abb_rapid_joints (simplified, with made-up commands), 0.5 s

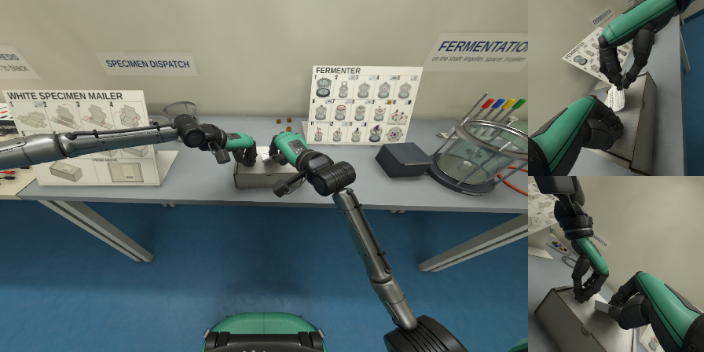R joints 15 12 -21 122 13 -49 3, 540 -29 953, 55 28 -79, 70 35 62, 0, tips 15 39 123, 20 50 125, 4 51 124, -12 47 122, -28 49 109. L joints 96 46 -102 99 82 -29 6, 557 49 904, 12 -15 -98, -61 77 -19, 0, tips 15 -45 122, 21 -53 125, 4 -49 125, -13 -51 122, -27 -53 109. Torso joints 244. Base. Head 0 40. Camera 138 0 1295, 68 0 -73, 0 -100 0
T_ROB_R: MoveAbsJ [15.2,11.6,-21.4,122.1,13.1,-49.1,3.5], v10, fine, tool0;
T_ROB_R: g_MoveTo 0.0;
T_ROB_R: Set_thumb [14.6,39.2,123.3];
T_ROB_R: Set_index [20.4,49.7,125.2];
T_ROB_R: Set_middle [4.1,50.7,123.8];
T_ROB_R: Set_ring [-12.4,47.1,121.8];
T_ROB_R: Set_little [-27.8,49.3,109.5];
T_ROB_L: MoveAbsJ [95.8,45.5,-102.2,99.4,81.9,-29.2,6.2], v10, fine, tool0;
T_ROB_L: g_MoveTo 0.0;
T_ROB_L: Set_thumb [14.6,-45.3,122.5];
T_ROB_L: Set_index [21.1,-53.1,125.2];
T_ROB_L: Set_middle [4.1,-49.5,124.6];
T_ROB_L: Set_ring [-12.5,-51.2,121.7];
T_ROB_L: Set_little [-27.3,-52.8,109.1];
Set_torso [243.8];
Set_base [0.0,0.0,0.0];
Set_head [0.0,40.0];

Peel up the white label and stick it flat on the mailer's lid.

T_ROB_R: MoveAbsJ [18.5,12.6,-22.0,121.7,13.7,-51.9,5.4], v30, fine, tool0;
T_ROB_R: Set_thumb [16.6,50.5,119.2];
T_ROB_R: Set_index [20.3,42.3,122.0];
T_ROB_R: Set_middle [4.1,47.6,122.2];
T_ROB_R: Set_ring [-12.4,47.4,121.9];
T_ROB_R: Set_little [-27.8,49.2,109.5];
T_ROB_L: MoveAbsJ [95.4,45.3,-102.4,99.1,82.0,-29.1,6.0], v10, fine, tool0;
T_ROB_L: Set_thumb [15.8,-55.3,118.4];
T_ROB_L: Set_index [20.5,-45.6,122.4];
T_ROB_L: Set_middle [4.2,-47.1,123.5];
T_ROB_L: Set_little [-27.4,-53.5,109.2];
